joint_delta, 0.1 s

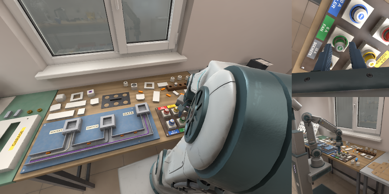R joints 32 -13 -8 138 -2 55 20, 255 -172 72, 0 0 -100, 85 52 0, 31. Torso joints 355. Base. Camera 1 125 549, 68 -22 -70, -31 -95 0

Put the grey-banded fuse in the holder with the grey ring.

R493532507450507519508500 B500500500
